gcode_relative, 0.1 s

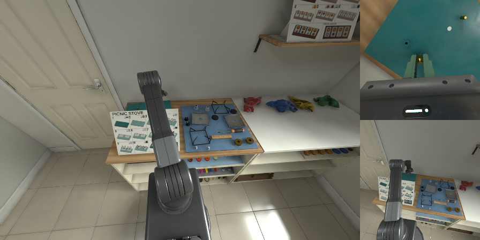R 779 80 78, 0 0 -100, -80 60 0, 13. Base. Head -6 46. Camera -86 -8 759, 69 -8 -72, -11 -99 0

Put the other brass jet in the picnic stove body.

G91 G1 X0.4 Y-0.1 Z-2.4 A0.0 B0.0 C0.0 S0.0
